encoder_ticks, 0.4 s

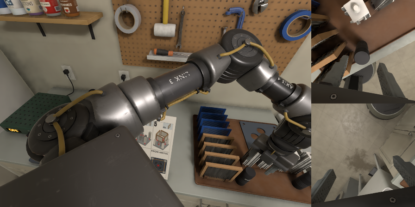R joints 148 62 -128 139 -82 28 161, 341 -391 1238, 0 0 -100, 0 100 0, 110. L joints 100 0 -118 80 -64 15 -8, 550 33 1049, 0 0 -100, 0 -100 0, 56. Torso joints 883. Base. Head 54 43. Camera 98 66 1584, 43 59 -68, 81 -59 0
3737,2749,596,3635,1120,2369,3881,110,3191,2042,707,2964,1322,2214,1954,56,883,0,0,2048,2663,2540

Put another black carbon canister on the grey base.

3733,2751,595,3638,1122,2363,3883,110,3127,2031,668,2950,1369,2162,1959,56,886,0,0,2048,2662,2540
